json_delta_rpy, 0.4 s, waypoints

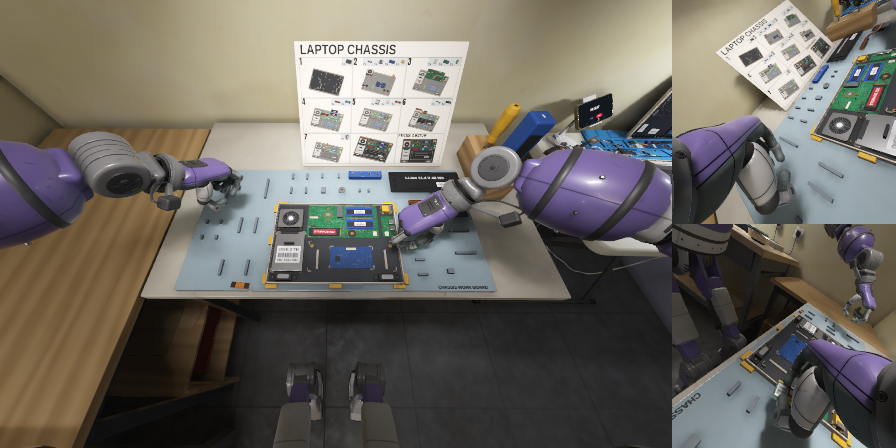R 378 -173 38, -10 -3 -100, -16 99 -1, 6, tips 18 31 107, 18 61 108, 6 45 63, -10 43 56. L 473 250 84, 0 0 -100, -87 50 0, 5, tips 18 -32 106, 18 -62 108, 7 -43 74, -10 -40 66. Base. Head 0 60. Camera 161 0 511, 50 0 -87, 0 -100 0

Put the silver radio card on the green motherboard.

{"right": {"position": {"x": 18.0, "y": 55.0, "z": -1.7}, "rotation": {"roll": 0.3, "pitch": -0.4, "yaw": -34.1}, "grip": 0.00, "thumb": {"thumb_x": 0.0, "thumb_y": 4.8, "thumb_z": -2.4}, "index": {"index_x": 1.1, "index_y": -6.7, "index_z": -3.2}, "middle": {"middle_x": 0.0, "middle_y": 0.1, "middle_z": 0.0}, "ring": {"ring_x": 0.0, "ring_y": -0.8, "ring_z": 0.5}}, "left": {"position": {"x": 0.1, "y": 0.1, "z": -0.1}, "thumb": {"thumb_x": 0.0, "thumb_y": 0.2, "thumb_z": 0.0}, "index": {"index_x": 0.0, "index_y": 0.0, "index_z": -0.1}, "middle": {"middle_x": 0.0, "middle_y": 0.0, "middle_z": 0.2}, "ring": {"ring_x": 0.0, "ring_y": 0.7, "ring_z": -0.6}}, "base": {"forward": -0.1, "left": 0.0, "turn_left": 0.0}, "head": {"pan": -0.1, "tilt": -0.1}}
